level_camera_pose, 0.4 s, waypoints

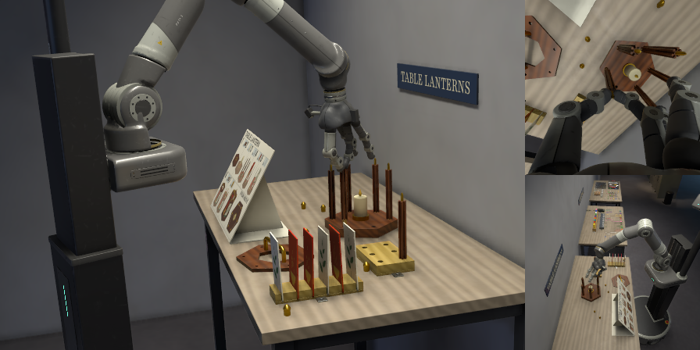R 195 401 1788, 8 99 9, 67 -12 74, 0, tips 0 -13 175, 30 99 175, 0 11 177, -30 94 177. Base. Camera 614, -1 23 97, 100 6 0
R549600697508599509567488574000t500500500i500500500m500500500r500500500 B500500500

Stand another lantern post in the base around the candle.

R549604697509599509567488574001t500515493m500475487
